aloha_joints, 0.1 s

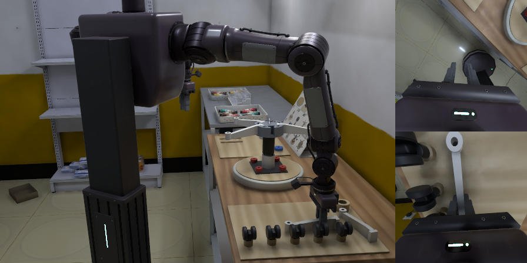R joints 54 88 -123 83 -21 5 -31, 191 -576 31, 0 0 -100, 86 51 0, 13. L joints 101 23 -115 87 -70 11 -52, 520 103 279, 0 0 -100, -44 -90 0, 25. Torso joints 846. Base. Camera -927 -746 693, 84 46 -30, 47 -88 -3
[1.767, 0.394, -2.003, 1.517, -1.223, 0.198, -0.905, 0.23, 0.937, 1.529, -2.146, 1.454, -0.362, 0.080, -0.539, 0.12, 0.846, 0.000, 0.000, 0.000]

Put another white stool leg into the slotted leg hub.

[1.767, 0.396, -2.003, 1.519, -1.223, 0.198, -0.905, 0.23, 0.986, 1.636, -2.084, 1.547, -0.474, 0.054, -0.605, 0.00, 0.846, 0.000, 0.000, 0.000]
